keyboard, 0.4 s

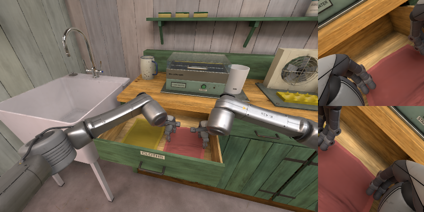R 213 497 460, 5 100 0, 11 0 99, 50, tips 13 18 134, 25 83 135, 6 84 135, -11 85 131. L 62 497 499, 14 99 -4, -33 1 -94, 50, tips 13 -18 134, 25 -83 135, 7 -84 136, -12 -84 131. Camera 1254, 0 54 84, 100 0 0

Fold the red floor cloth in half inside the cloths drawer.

R> d4 f34 w15 q1 l1 L> d5 f34 w17
